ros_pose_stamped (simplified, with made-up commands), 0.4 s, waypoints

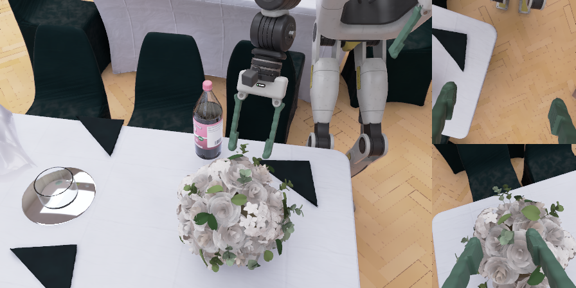R 661 -448 380, 52 -16 -84, -29 -96 0, 60. L 433 -28 478, 0 0 -100, 0 100 0, 124. Camera 1294 -520 1049, -69 0 -72, -1 100 0
right_pose: {position: {x: 0.6613, y: -0.4481, z: 0.3803}, orientation: {x: 0.949, y: -0.142, z: 0.279, w: 0.043}}
right_gripper: {position: 0.0604}
left_pose: {position: {x: 0.4326, y: -0.0283, z: 0.4778}, orientation: {x: 0.000, y: -1.000, z: 0.000, w: 0.000}}
left_gripper: {position: 0.1240}

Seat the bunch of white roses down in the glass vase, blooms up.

right_pose: {position: {x: 0.6823, y: -0.4570, z: 0.3190}, orientation: {x: 0.944, y: -0.150, z: 0.290, w: 0.044}}
left_pose: {position: {x: 0.4325, y: -0.0285, z: 0.4778}, orientation: {x: 0.000, y: -1.000, z: 0.000, w: 0.000}}
